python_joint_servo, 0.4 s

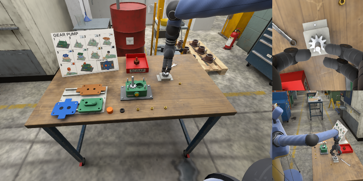R joints 119 44 -127 98 -71 18 -18, 799 -373 81, 0 0 -100, -93 38 0, 24, tips 0 -24 159, 15 23 160, -15 22 160. Torso joints 649. Base. Head -12 45. Camera 136 -24 587, 69 -15 -71, -21 -98 0
arm.servo_j([2.073, 0.774, -2.220, 1.703, -1.244, 0.306, -0.320])
arm.gripper.move(0.024)
arm.move_thumb(0.000, -0.024, 0.159)
arm.move_index(0.015, 0.023, 0.160)
arm.move_middle(-0.015, 0.022, 0.160)
torso.move(0.649)
base.move(0.000, 0.000, 0.000)
head.move(-0.213, 0.779)

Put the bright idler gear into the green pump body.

arm.servo_j([2.049, 0.776, -2.219, 1.705, -1.229, 0.286, -0.315])
arm.move_index(0.015, 0.023, 0.161)
